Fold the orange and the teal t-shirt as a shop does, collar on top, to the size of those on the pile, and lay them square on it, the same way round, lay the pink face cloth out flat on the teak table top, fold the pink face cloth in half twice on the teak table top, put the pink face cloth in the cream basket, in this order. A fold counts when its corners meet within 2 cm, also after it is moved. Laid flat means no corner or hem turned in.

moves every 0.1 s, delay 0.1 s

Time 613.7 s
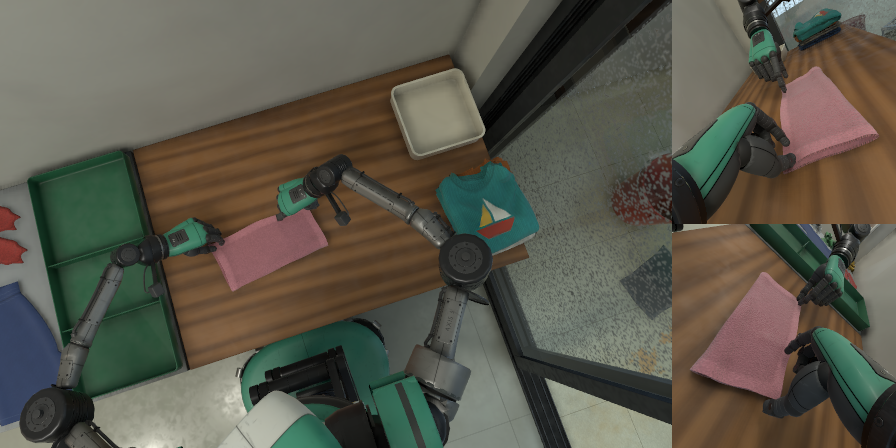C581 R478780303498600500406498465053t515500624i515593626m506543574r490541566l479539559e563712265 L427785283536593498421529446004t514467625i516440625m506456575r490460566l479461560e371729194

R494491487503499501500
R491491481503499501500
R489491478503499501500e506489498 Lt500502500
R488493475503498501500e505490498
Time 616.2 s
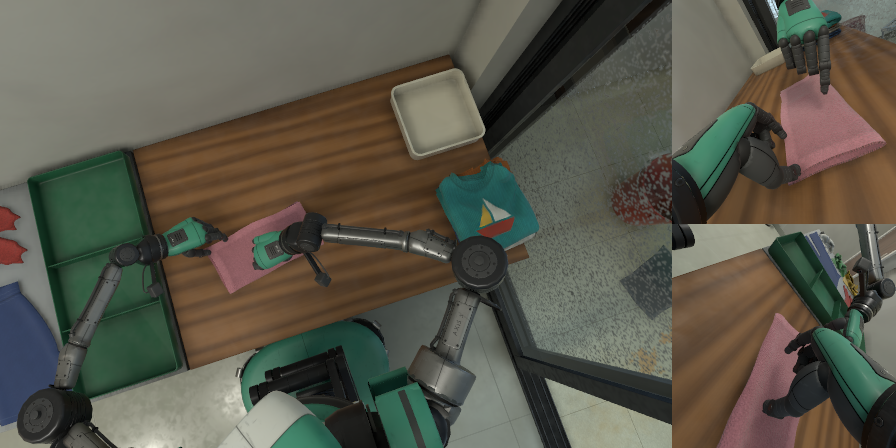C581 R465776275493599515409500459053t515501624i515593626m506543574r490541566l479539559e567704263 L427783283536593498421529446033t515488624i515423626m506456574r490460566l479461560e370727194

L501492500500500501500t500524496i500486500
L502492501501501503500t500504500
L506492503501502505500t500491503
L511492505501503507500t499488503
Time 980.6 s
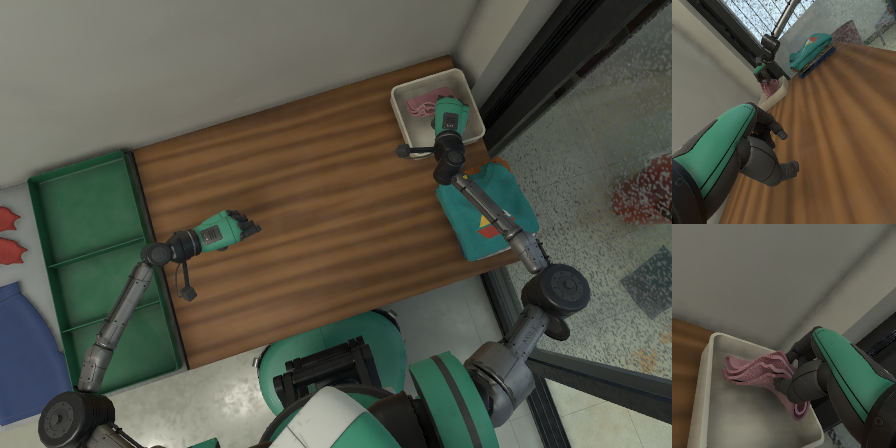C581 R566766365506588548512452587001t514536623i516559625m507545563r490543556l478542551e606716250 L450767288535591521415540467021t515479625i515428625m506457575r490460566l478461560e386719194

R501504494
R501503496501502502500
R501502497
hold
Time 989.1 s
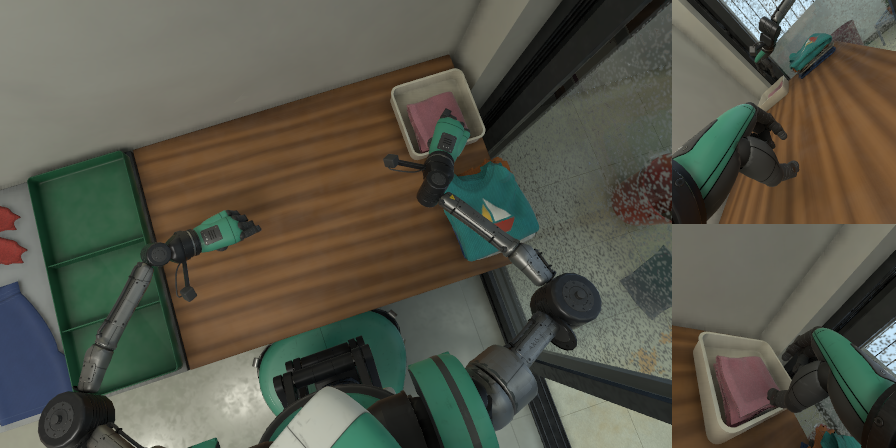C581 R565757349514588545533453582029t515516625i515578625m507543574r490540566l479539560e610715246 L450767288535591521415540467021t515479625i515428625m506457575r490460566l478461560e386719194

R500496500
R500498500499500500500
hold
hold
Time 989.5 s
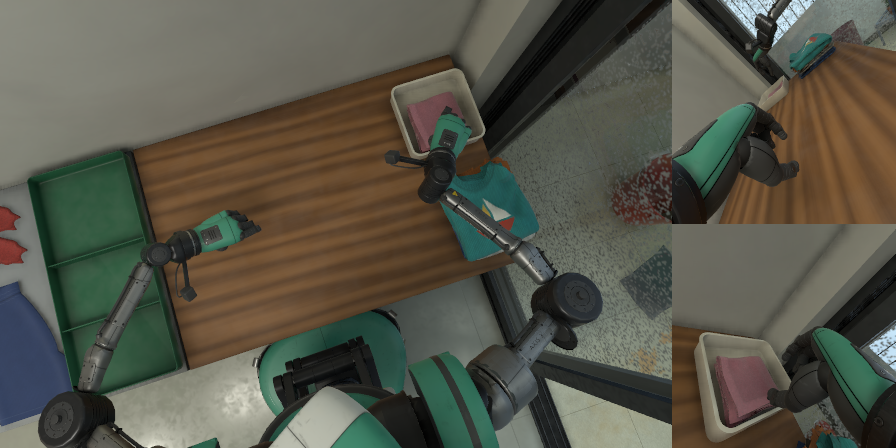C581 R565755349513590542534456583029t515516625i515578625m507543574r490540566l479539560e610714246 L450767288535591521415540467021t515479625i515428625m506457575r490460566l478461560e386719194

R500501500499503501500t500503500i500498500e498498503
R500502501497506503500i500497500
R500504502496508504500t500508499i500493499m500500498r500500498l500500498
R500505502496509504500t500501500i500499500m499500500r500500501l501500500
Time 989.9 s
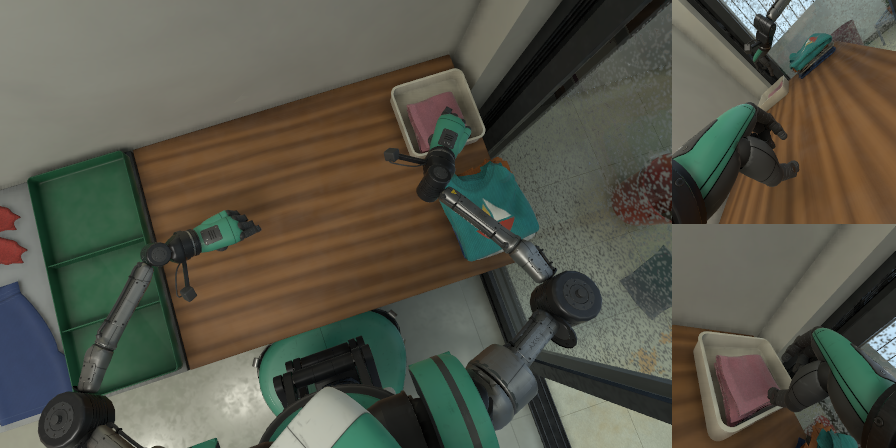C581 R565756349513591540537458583027t515518625i515576625m507543574r490540566l479539560e609714248 L450767288534591521415540467021t515479625i515428625m506457575r490460566l478461560e386718194

R500506502495510505500t500505499i500496500m500500499r500500499
R501506502494511506500t500498500i500502500m500500501r500500501l500500501
R500507502494512506500t500498500i500501500
R500506502494512506500
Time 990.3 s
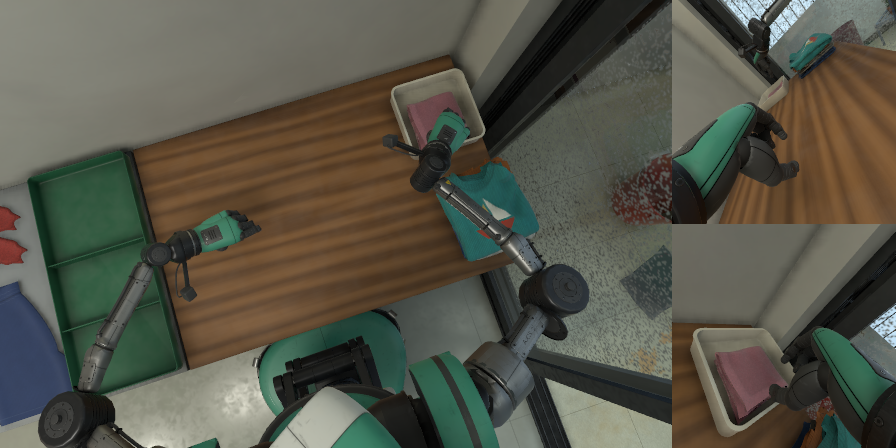C581 R565758350511594532551467579021t515522624i515572625m506543573r490540566l479539559e605717251 L450767288534591521415540467021t515479625i515428625m506457575r490460566l478461560e386718194

R500507502494513507500
R501507502493513507500
R500507502494512506500
R501506503494511506500
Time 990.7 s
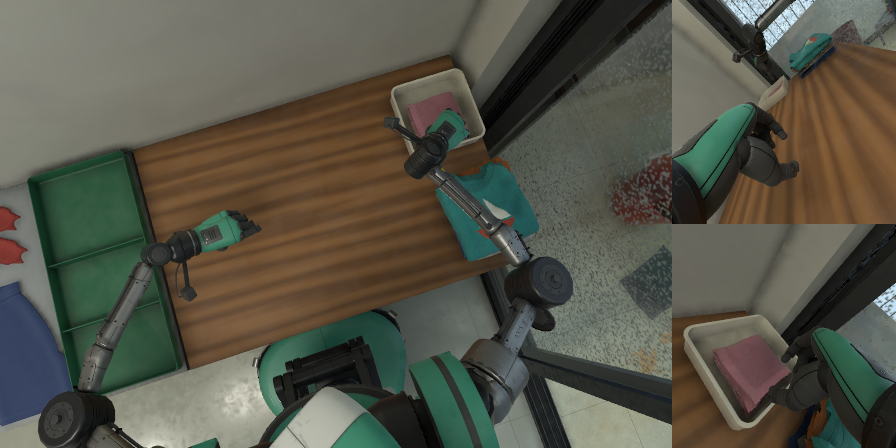C581 R565761350507597522567479571024t515520624i515574625m506543574r490540566l478539559e599720255 L450767288534591521415540467021t515479625i515428625m506457575r490460566l478461560e386718194

R501506502495511506500
R501505502495510505500
R500504501496508504500
R500503501497506503500
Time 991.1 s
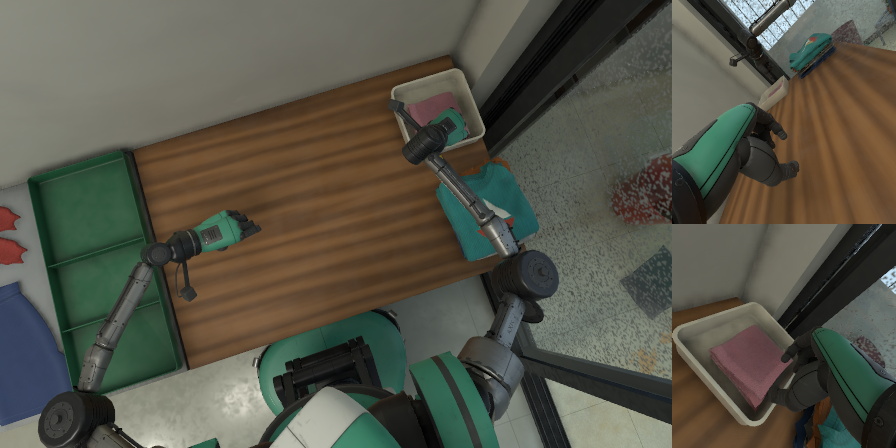C581 R565764351501599513578490561024t515520624i515574625m506543574r490540566l478539559e594722258 L450767288534591521415540467021t515479625i515428625m506457575r490460566l478461560e386718194

R500502500498504502500
R500501500
hold
hold
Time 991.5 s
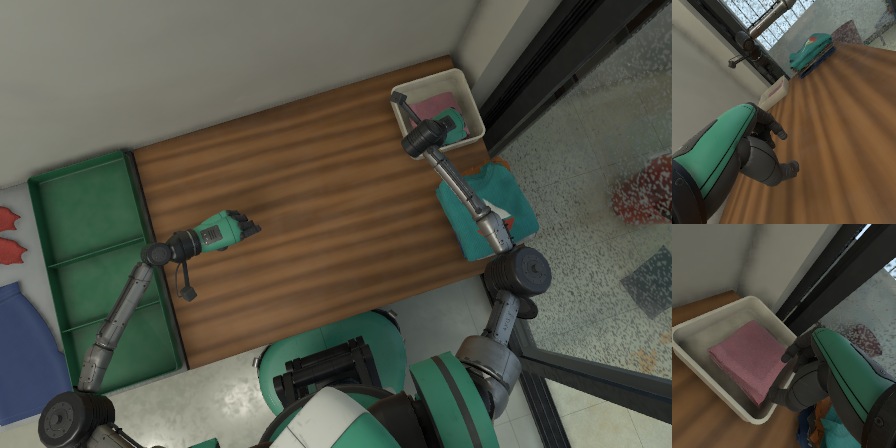C581 R565765351499599510582495557024t515520624i515574625m506543574r490540566l478539559e591722260 L450767288534591521415540467021t515479625i515428625m506457575r490460566l478461560e386718194

hold
R500502500t500502500i500499500
R500505500500500499500t500506499i500495499m500500499r500500499l501500499
R499508500t500501500i500499500m500500501r499500500l501500500
R499510500t500504500i500496500m500500499r500500499l500500499
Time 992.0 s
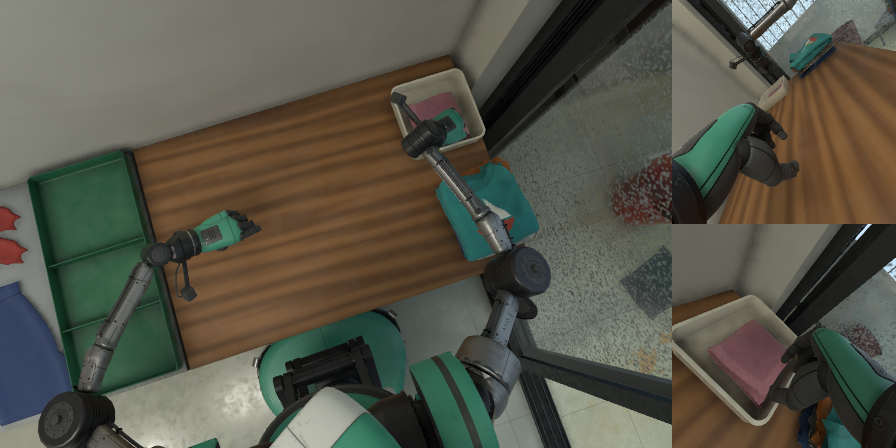C581 R565766352500599510582494557019t515523624i515572625m506543573r490540566l479539559e591722260 L450767288535591521415540467021t515479625i515428625m506457575r490460566l478461560e386718194

R499511500t500498501i500501501m500500501r500500501l500500501
R500512500501500500500
R500512500
R499513500501500499500
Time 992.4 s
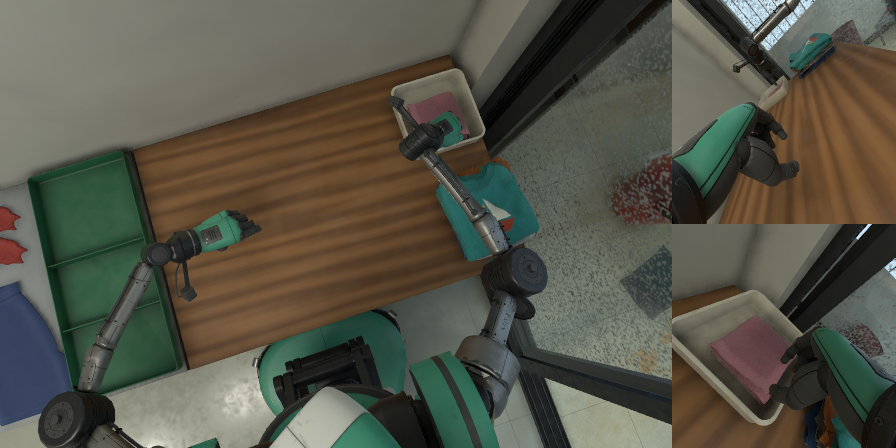C581 R565771352500599511582494557021t515522625i515572626m506543574r490540566l479539560e590724259 L450767288535591521415540467021t515479625i515428625m506457575r490460566l478461560e386718194

R499513500
R499513500
R501511500
R500510500
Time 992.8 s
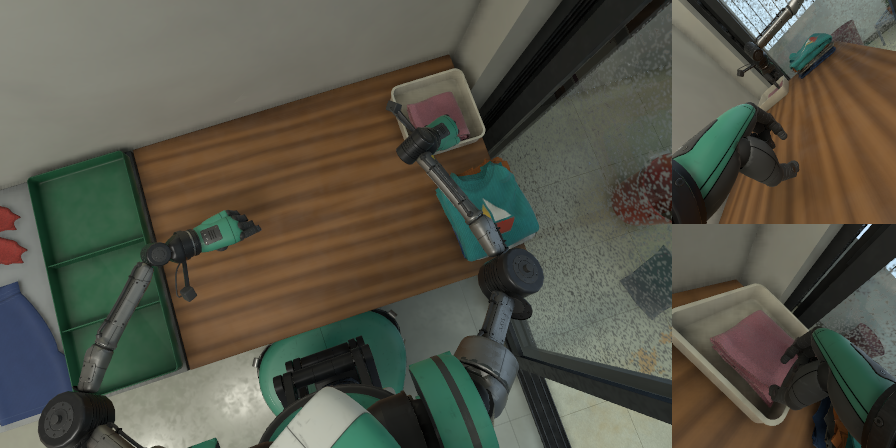C581 R564776352501599511582493557021t515522625i515572626m506543574r490540567l479539560e589726259 L450767288535591521415540467021t515479625i515428625m506457575r490460566l478461560e386718194

R500509500e500500501
R499509499
R501507500501500499500
R500505500
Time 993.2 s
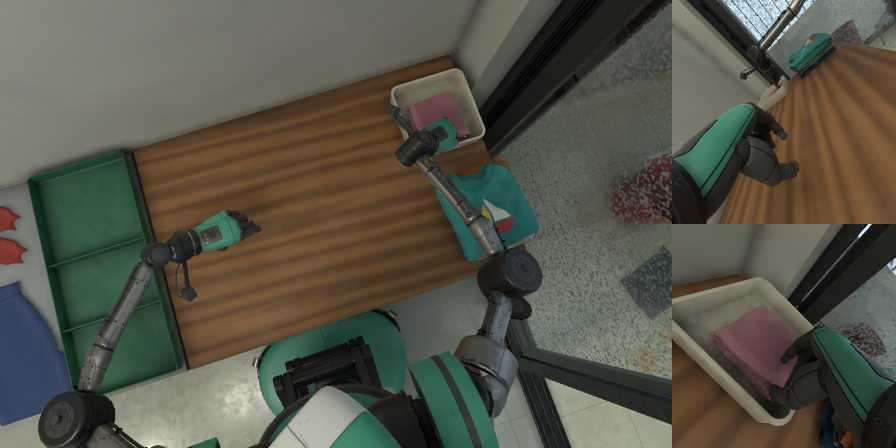C581 R564780352501599511582493557021t515522625i515572626m506543574r490540567l479539560e589727259 L450767288535591521415540467021t515479625i515428625m506457575r490460566l478461560e386719194

hold
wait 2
R502500501t500506500i500495500
R503500502
R503500502500500499500t500506500i500494500
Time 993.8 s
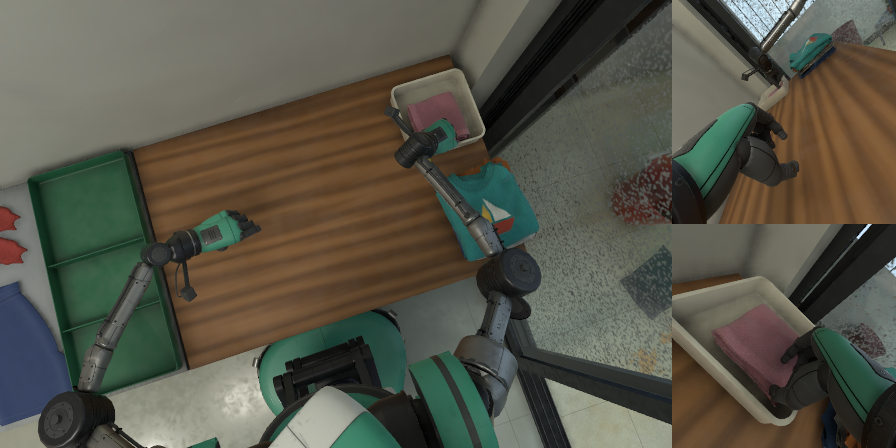C581 R565781352502599512582492557020t515522625i515572626m506543574r490540567l479539560e589727259 L450767288534591521415540467021t515479625i515428625m506457575r490460566l478461560e386719194

R502499502t500503499i500497499r500500499
R502500501t500507498i500493498m500501498r500500498l500500498
R502500501t501509498i501491498m500500497r500500497l501500497
Rm500500497r500500497
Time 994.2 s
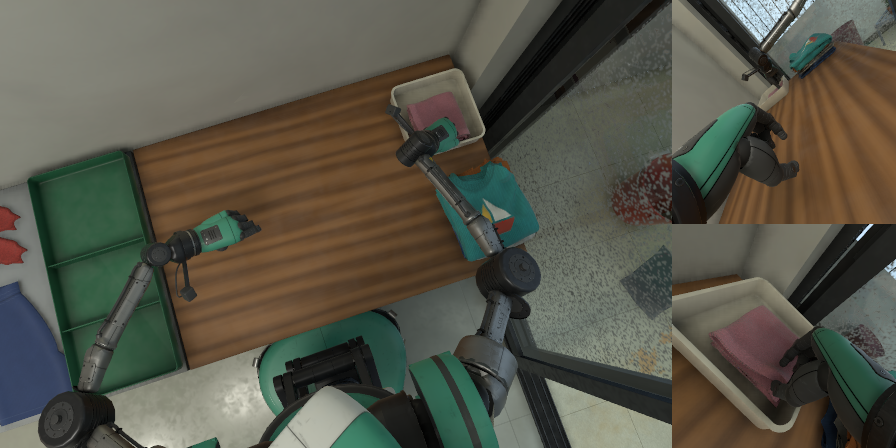C581 R566781353502599512582491557010t515529624i515565625m506543574r490540566l479539559e588727259 L450767288535591521415540467021t515479625i515428625m506457575r490460566l478461560e386719194

Rm500500497r500500497l501501497
Rt500503499i500497499m500500497r500500497
Rt500501500i500499500m500500497r500500497l500500498
Rt499499501i499501501m500500497r500500497l500500498
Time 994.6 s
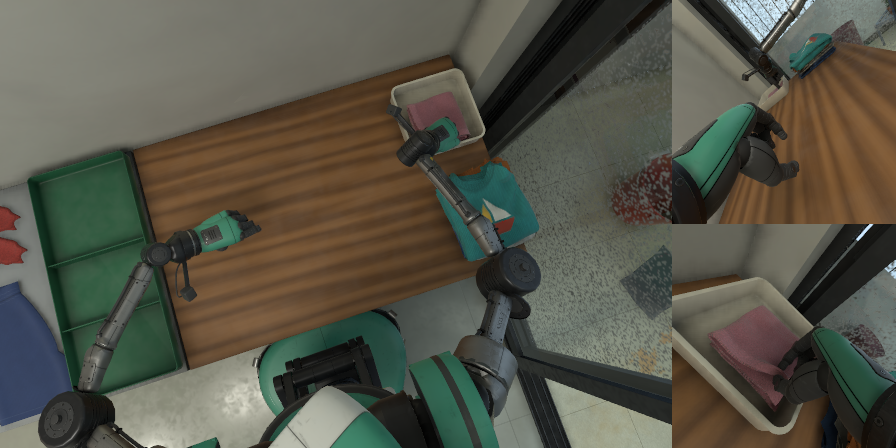C581 R566781353502599512582491557000t516536623i516558624m507543570r490540562l479540556e588727259 L450767288535591521415540467021t515479625i515428625m506457575r490460566l478461560e386719194

Rt499498501i499502501r500501498l500501498
R500499500t499498501m500501500r500502500l500501500
R500497500m500500502r500501502l500500502
R500496499i500501501m500500503
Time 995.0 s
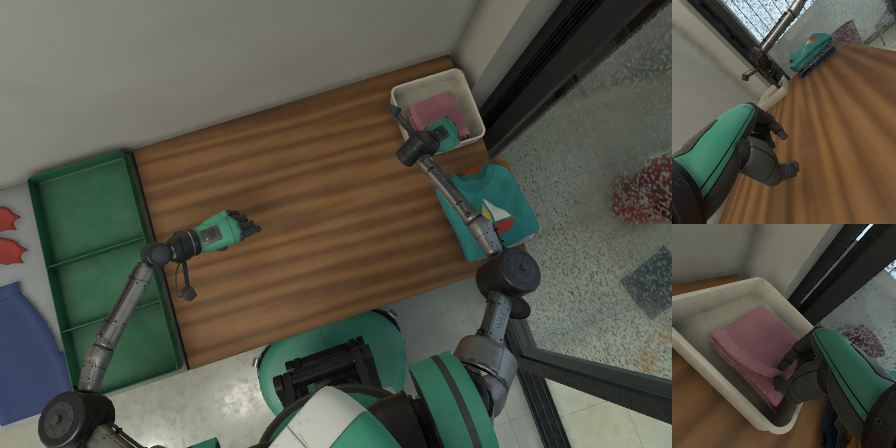C581 R566781353502599512582491557002t515535624i516559624m507544567r490541560l479540554e588727259 L450767288535591521415540467021t515479625i515428625m506457575r490460566l478461560e386719194

R500495499t500499500r500499502l500499502
R499495498m500500502r500500502
R498495498m500500502l501500502
R498497497r500500502
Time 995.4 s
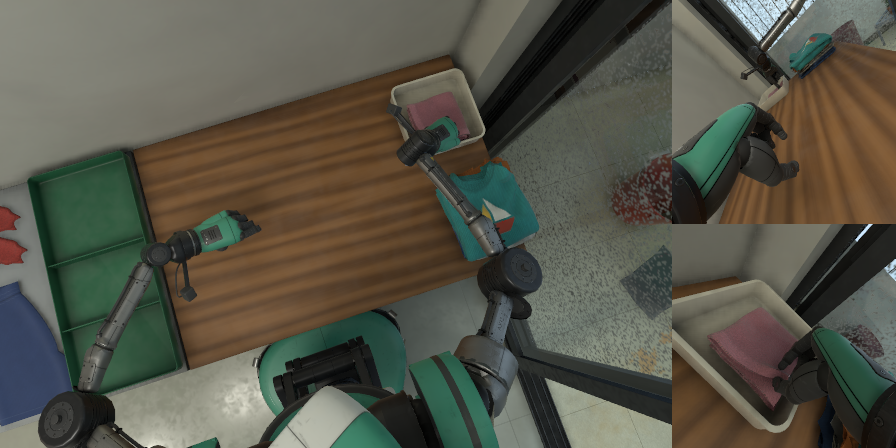C581 R566779353502599512582491557003t515534624i516560625m507544570r490541563l478539556e589727259 L450767288535591521415540467021t515479625i515428625m506457575r490460566l478461560e386719194

R498498497
R498499497m500500501
hold
hold
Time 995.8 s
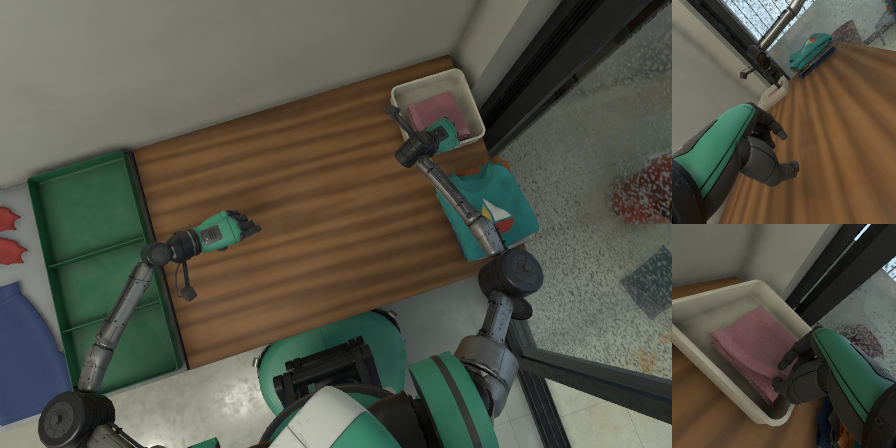C581 R565779352502599512582491557003t515534624i516560625m507543572r490541564l479540558e589726259 L450767288535591521415540467021t515479625i515428625m506457575r490460566l478461560e386719194

Rt500496501i499504500m499500502r500500502l500500502
hold
hold
Rt500498500i500502500l500499500
